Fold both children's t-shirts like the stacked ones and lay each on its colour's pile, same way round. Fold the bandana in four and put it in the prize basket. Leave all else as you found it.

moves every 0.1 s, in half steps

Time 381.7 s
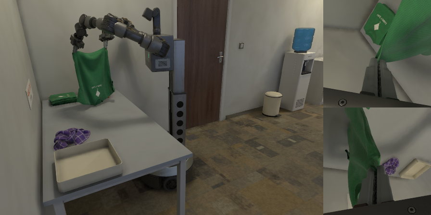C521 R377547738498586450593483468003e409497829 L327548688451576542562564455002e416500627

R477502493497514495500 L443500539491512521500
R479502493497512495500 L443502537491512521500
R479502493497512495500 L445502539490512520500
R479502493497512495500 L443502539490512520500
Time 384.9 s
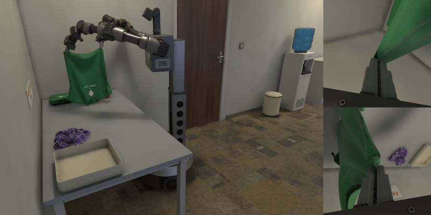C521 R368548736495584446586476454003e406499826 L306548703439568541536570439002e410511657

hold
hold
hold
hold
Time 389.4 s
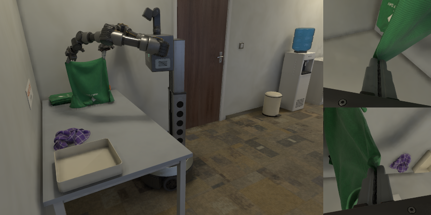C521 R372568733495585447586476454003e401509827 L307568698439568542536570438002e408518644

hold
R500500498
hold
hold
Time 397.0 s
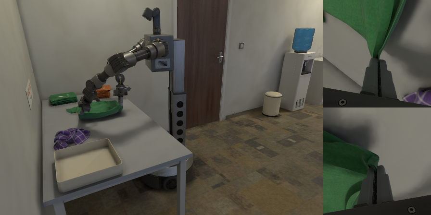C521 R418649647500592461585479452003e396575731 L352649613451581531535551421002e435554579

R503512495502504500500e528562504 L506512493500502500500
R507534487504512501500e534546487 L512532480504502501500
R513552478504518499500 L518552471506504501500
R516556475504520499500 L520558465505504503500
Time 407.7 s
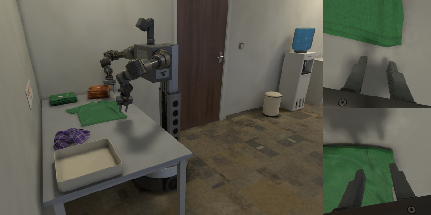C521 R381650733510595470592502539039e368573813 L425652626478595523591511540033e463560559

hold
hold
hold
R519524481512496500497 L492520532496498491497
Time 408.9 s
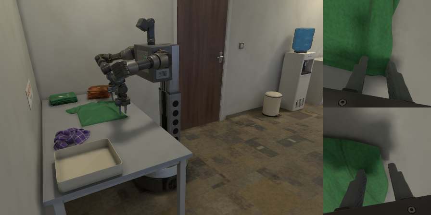C521 R392662724512599491589493545036e354578780 L422662642492599515589500545030e437565578

hold
hold
hold
hold
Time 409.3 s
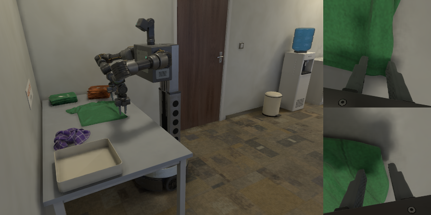C521 R392662724513599491589493545036e354578781 L422662642492599515589500545030e437565578

hold
hold
hold
L501500498
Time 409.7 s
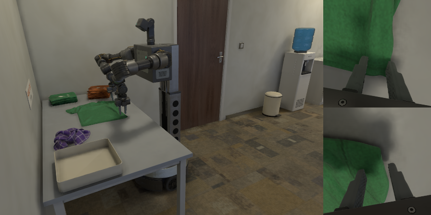C521 R392662724513599491589493545036e354578781 L422662642492599515589500545030e437565578

hold
hold
hold
R500512500498500508500e498500492 L501512498
R498524499496500516500e495502484 L502524496496500498500
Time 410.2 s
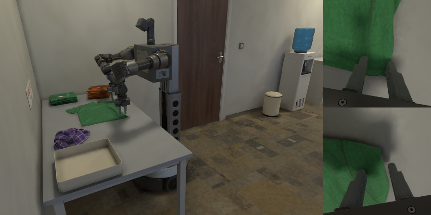C521 R392663724510599490589496545036e354578780 L422663642492599515589500545030e437565578

R498530499494500519500e499512481 L502532496
R498528499494502519500 L499528497496502498500
R499520502 L501518498
L500506500498500499500
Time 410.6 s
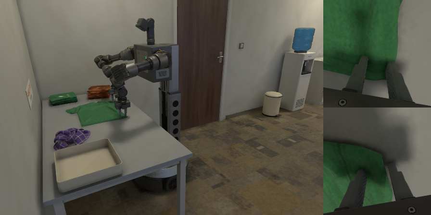C521 R391668724499599487590506544036e354581777 L422668641494599513590500544030e436569580

hold
L500500500
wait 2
R500502500 L500502500
R500504500 L500504500
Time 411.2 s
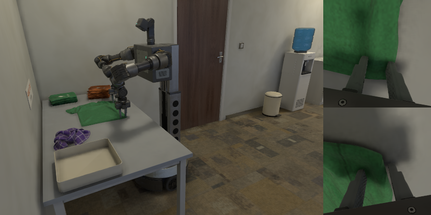C521 R391668724499599487590506544036e354581777 L422668641494599513590500544030e436569580

R501506498 L500506500
R501506498 L500506500
R501506498 L500506500
R500506500
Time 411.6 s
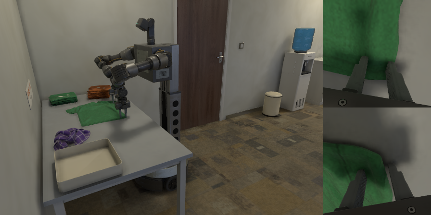C521 R391669724499599487590507544036e354582777 L422669641494599512590500544030e436570580

hold
R500506500500500500495 L500506500500500500496
R498506499 L498506499
R496506498500500500490 L496506498500500500493
R496504498
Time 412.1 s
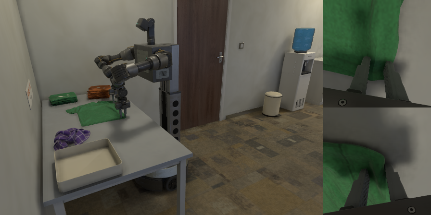C521 R391669724498599487590507544027e354582777 L422669641494599512590500544023e436570580

R496506498501500498495 L495504497500500500496
R496506498
R496504498501500498495 L495506497499500502496
R495506497 L495506497
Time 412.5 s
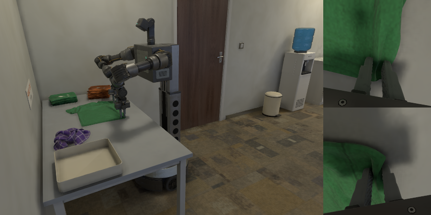C521 R391669724498599487590507544017e354582777 L421669641494599512590500544016e436570580

R496506498501500498495 L495504497500500500496
R495504497
R496506498501500498494 L495506497500500500494
R495506497500500500494 L495504497500500500494
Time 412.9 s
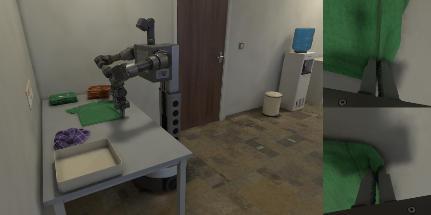C521 R390669723499599487589507544007e354581777 L421669641494599512590500544006e436570580

L495504497
R498504499
L496506498
R498506499
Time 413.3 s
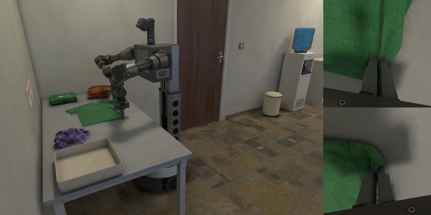C521 R389669723498599487589507544005e354581777 L420669641494599513590500544004e436570580

hold
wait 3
R496482498504500493500 L498490499502500496500
R493462496507500488500 L496478498504500493500
R488448493508500486500 L493470496505500491500
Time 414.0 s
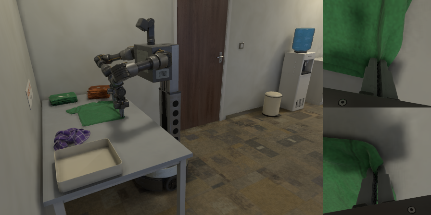C521 R389667723501599489590504544004e353578776 L420667640495599513590498544003e436568579

R486450492507500488500 L492472493506500489500
R481454489507498488500 L490472492506502489500
R473458487507498488500e493446492 L486474492507502488500
R467462484508500486500e492438489 L482478490507502488500
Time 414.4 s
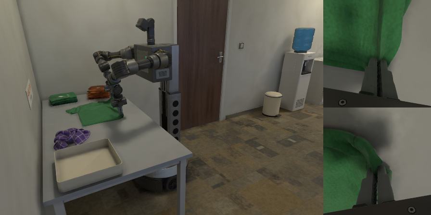C521 R386657721510599493589494545004e351569776 L418662639502599517590491543003e437563578

R462464482508500486500 L478480490508500490500
R460470481508500486500 L479482488508500490500
R459476480507498488500 L479484488506500489500
R457482479507498488500 L477486488506502489500
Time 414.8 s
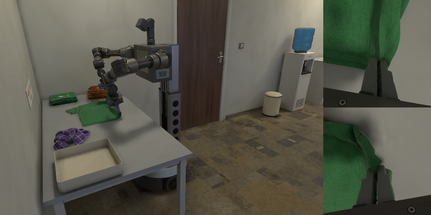C521 R377650717520598499588483545004e350561773 L413658637510597522588481543003e437561578

R453486477507500488500e494474469 L475490487506502489500
R453492477507500488500e496470461 L475494487507500488500
R453498477507500488500e496476457 L475498487507500488500
R455506478507500488500 L475502487506502489500
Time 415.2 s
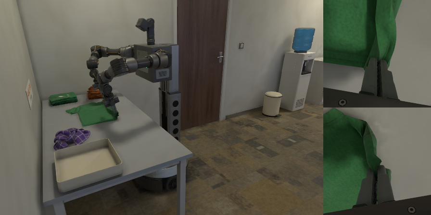C521 R368648713529596503586473544004e350556766 L409656634518595526587472541003e436560580

R455510478506500489500 L475504487506502489500
R459518480507498488500 L479510488506500489500
R462522482507498488500 L479512488506500489500
R467528484508498489500 L482514490506500489500
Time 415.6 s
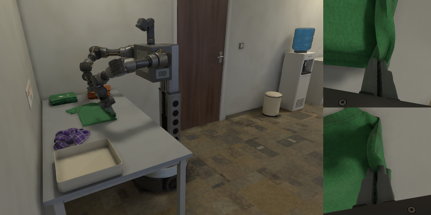C521 R360651709537593508582464543004e349558756 L404657632525592530585464539003e432561583

R471532486508500490500 L484516491506502489500
R474538488507500488500 L488520493506502489500
R480542491507500488500 L489522494506502489500
R486544492507498488500 L493524496504500489500
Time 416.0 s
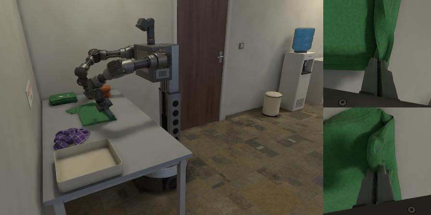C521 R354658706545589512579455541004e351564744 L401661631533589533582456536003e428565589

R493542496508498490500 L495522497506500489500
R496528498504500493500 L498516499
hold
R500500500500500500500
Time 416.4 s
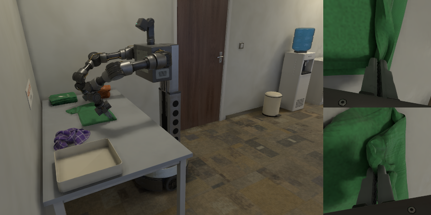C521 R353664706549586515576449540004e353569736 L400664630537586536580451535003e426568593

R502500501
hold
hold
hold
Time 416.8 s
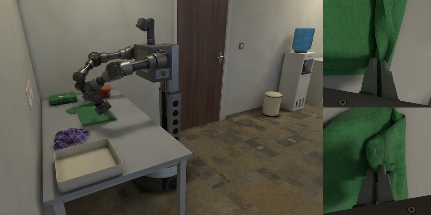C521 R353664706549586515576449541004e353569735 L400664630537586535580451535003e426568593

hold
hold
hold
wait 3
R502500501500500500516 L502500501501500498517
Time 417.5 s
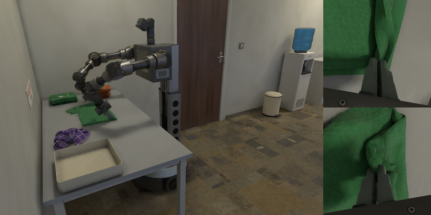C521 R353664706549586515576449541004e353569735 L400664630537586535580451535003e426568592

hold
R500500500502500501500
R498500499501500503515 L498500499498500499513
R489496494500500504500 L489500494496500503500
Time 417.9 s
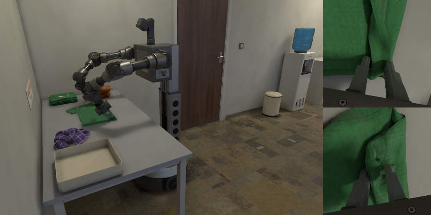C521 R353664706548586515577450540025e353569735 L400664630538586535580451535024e426568593

R479492488496500507500 L479498488496500507500
R466490479493500512500 L465496481493498512500
R456486476490502515500 L457492474491498516500
R456476480486502517500 L455478473492498519500
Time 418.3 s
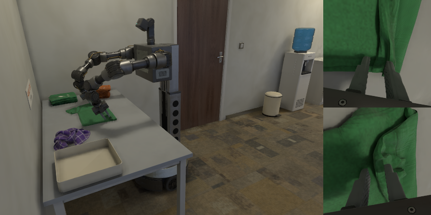C521 R347662702542590512580457542025e352567735 L395664627531589532582458538024e425566594

R460466490482504515500 L458462473493498521503
R466460495480504516500 L463454473492498523500e518450471
R469458499480504516497 L463452471492498523506e519452469
R476460507479502514500e490464577 L457452463495496527500
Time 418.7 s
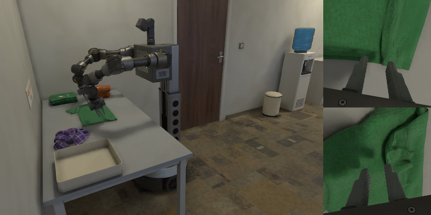C521 R339654701531595498585474545022e350561747 L386655621515595527588474541030e428558589

R484466516481502510500e494470579 L450450454497496530500
R488466523480504507500e496478587 L443448446498496533500
R491470525480504507500 L446452445496496532500
R488468526480504507500 L443450446498494533500
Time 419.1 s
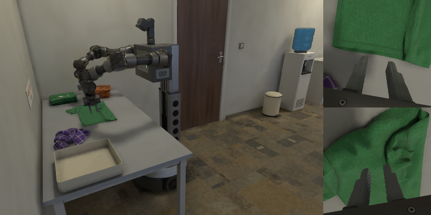C521 R337648705526596486587483546022e349556763 L376646612496596526590492543030e434552581

R489470524480502507500 L443452450496494532500
R492480514 L465470467497498521500
L485486485
R500500500
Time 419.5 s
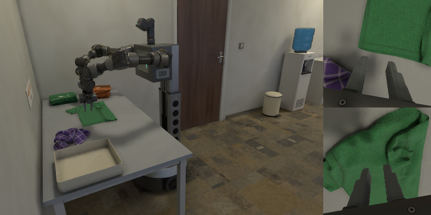C521 R336644708522595477588490546022e350555773 L369639605481595525589506545030e439549577

R500500500500500500500
hold
hold
hold
